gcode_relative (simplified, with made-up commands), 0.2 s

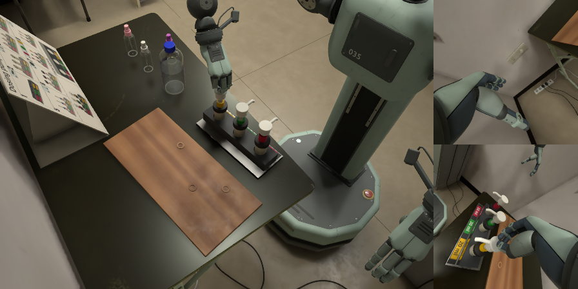R 401 -231 171, -1 -1 -100, 38 93 -2, 1, tips 13 34 102, 19 48 104, 5 48 104, -8 34 54. L 486 281 216, 0 0 -100, -100 0 0, 81, tips 13 10 103, 18 -89 104, 3 -89 105, -11 -90 102. Base. Camera 845 209 827, -39 -40 -83, -73 69 1

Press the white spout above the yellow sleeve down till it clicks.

T1 G91 G1 X0.1 Y-0.8 Z-3.6 A0.5 B-0.5 C0.5 S9.8
T1 M100 (thumb) -1.5 -11.6 3.7
T1 M100 (index) 0.7 4.5 2.4
T1 M100 (middle) 0.7 5.5 3.2
